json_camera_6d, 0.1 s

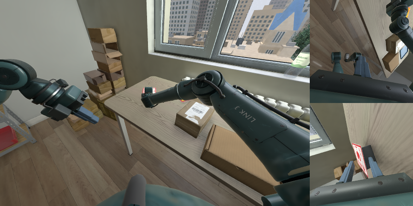R -41 -70 733, -3 -27 96, 0 96 27, 43. L -213 59 363, 49 59 64, 85 -48 -22, 0. Base. Head -8 38. Camera 448, 0 -79 -61
{"right": {"position": [-0.041, -0.070, 0.733], "rotation": [0.999, -0.012, 0.031, 0.003, 0.962, 0.275], "gripper": 0.043}, "left": {"position": [-0.213, 0.059, 0.363], "rotation": [-0.175, -0.653, 0.737, 0.853, -0.475, -0.218], "gripper": 0.000}, "base": [0.000, 0.000, 0.000], "head": [-0.142, 0.659]}

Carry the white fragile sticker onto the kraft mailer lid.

{"right": {"position": [-0.041, -0.070, 0.734], "rotation": [0.999, -0.011, 0.032, 0.002, 0.961, 0.275], "gripper": 0.003}, "left": {"position": [-0.213, 0.059, 0.363], "rotation": [-0.175, -0.652, 0.737, 0.852, -0.475, -0.218], "gripper": 0.000}, "base": [0.000, 0.000, 0.000], "head": [-0.142, 0.659]}
